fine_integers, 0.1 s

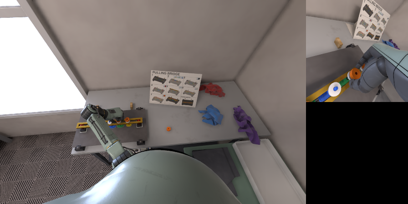R 512 347 131, 0 0 -100, 71 -70 0, 21, tips 19 28 148, 20 85 149, 8 52 84, -13 50 73. Base. Head 10 53. Camera 103 14 948, 60 10 -80, 17 -98 0
51165,34663,13125,-28976,-12078,64,2125,1910,2793,14822,1968,8460,14946,821,5196,8377,-1333,4978,7304,0,0,0,1744,9207

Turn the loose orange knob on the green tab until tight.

51147,34595,13115,-26443,-16973,-76,2187,1922,2761,14825,1979,8411,14949,818,5203,8670,-1331,4894,7787,-5,-1,-1,1721,9207
